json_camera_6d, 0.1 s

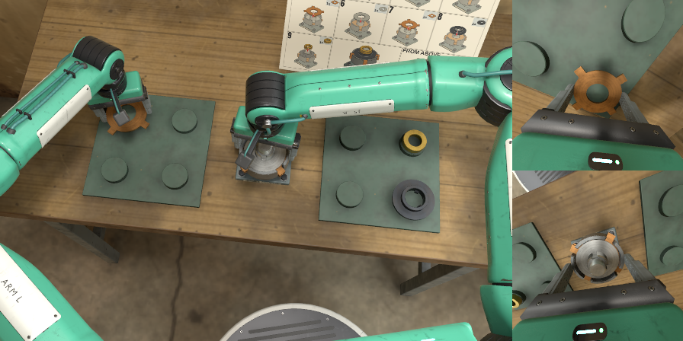R 18 -45 1046, 0 34 94, -97 -23 8, 100. L -285 -128 1138, 0 34 94, -98 19 -7, 88. Camera 1049, 0 -34 -94
{"right": {"position": [0.018, -0.045, 1.046], "rotation": [-0.243, 0.910, -0.335, -0.970, -0.229, 0.082], "gripper": 0.100}, "left": {"position": [-0.285, -0.128, 1.138], "rotation": [0.199, 0.921, -0.335, -0.980, 0.188, -0.065], "gripper": 0.088}}

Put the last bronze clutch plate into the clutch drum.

{"right": {"position": [0.018, -0.048, 1.039], "rotation": [-0.243, 0.911, -0.334, -0.970, -0.229, 0.081], "gripper": 0.100}, "left": {"position": [-0.285, -0.131, 1.131], "rotation": [0.200, 0.921, -0.335, -0.980, 0.189, -0.064], "gripper": 0.078}}
